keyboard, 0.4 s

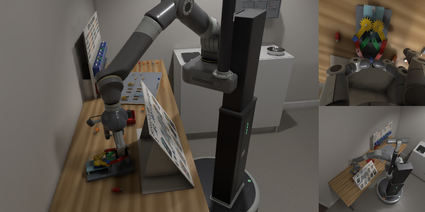R -185 658 837, 1 100 -2, -34 2 94, 5, tips 0 -16 158, 30 95 176, 0 12 160, -30 95 176. Base. Camera 1611, -2 50 87, 100 4 0

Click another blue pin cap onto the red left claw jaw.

> d2 f4 s38 e3 x5
